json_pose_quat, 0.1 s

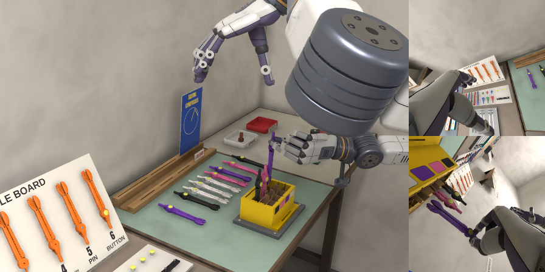R 441 -257 201, 94 -31 15, 32 95 0, 0, tips 16 37 124, 16 57 126, 7 45 64, -10 42 57, -21 41 52. L 523 20 432, 0 0 -100, -100 0 0, 96, tips 15 12 123, 21 -106 124, 4 -106 125, -13 -107 122, -28 -104 102. Base. Camera 444 787 643, 15 -91 -39, -98 -18 4
{"right": {"position": [0.441, -0.257, 0.201], "rotation": [0.748, 0.104, 0.644, -0.123], "gripper": 0.000, "thumb": [0.016, 0.037, 0.124], "index": [0.016, 0.057, 0.126], "middle": [0.007, 0.045, 0.064], "ring": [-0.010, 0.042, 0.057], "little": [-0.021, 0.041, 0.052]}, "left": {"position": [0.523, 0.020, 0.432], "rotation": [0.001, 0.708, -0.707, 0.000], "gripper": 0.096, "thumb": [0.015, 0.012, 0.123], "index": [0.021, -0.106, 0.124], "middle": [0.004, -0.106, 0.125], "ring": [-0.013, -0.107, 0.122], "little": [-0.028, -0.104, 0.102]}, "base": [0.000, 0.000, 0.000]}

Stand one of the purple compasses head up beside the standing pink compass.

{"right": {"position": [0.442, -0.260, 0.182], "rotation": [0.745, 0.099, 0.647, -0.124], "thumb": [0.017, 0.045, 0.122], "index": [0.018, 0.049, 0.123], "ring": [-0.011, 0.042, 0.057]}}
